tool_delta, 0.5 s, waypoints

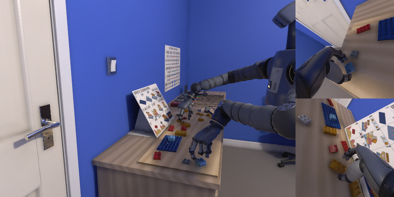R 240 383 1306, 0 100 0, -85 0 -53, 51, tips 15 14 124, 23 80 125, 7 80 125, -10 40 66, -21 39 60. L 216 392 793, 0 100 0, 93 0 36, 44, tips 15 -17 124, 24 -76 126, 6 -76 125, -9 -40 66, -22 -40 59. Base. Camera 440, 0 18 98, 100 1 0

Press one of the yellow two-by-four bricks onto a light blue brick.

R500500500500500500499t500499500i500500500m500500500r500501499l500500500 L500500516500499500484t500493500i500511500m500509500r500500500l500500500 B500500500
